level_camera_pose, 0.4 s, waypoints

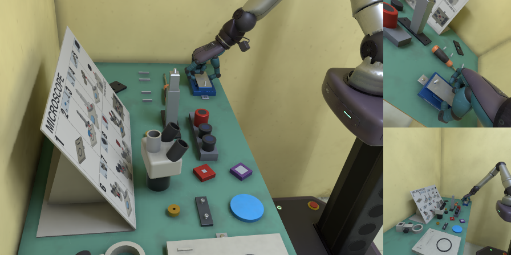R 96 610 1111, -1 100 5, -97 1 -24, 31, tips 16 15 107, 16 79 107, 6 44 74, -10 40 66, -22 40 58. Base. Camera 637, 6 59 81, 99 -10 0
R524653528499600505403501476031t500500500i500500500m500500500r500500500l500500500 B500500500

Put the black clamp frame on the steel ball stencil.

R523651528499600505403501476034t499498503i499502504l501499501
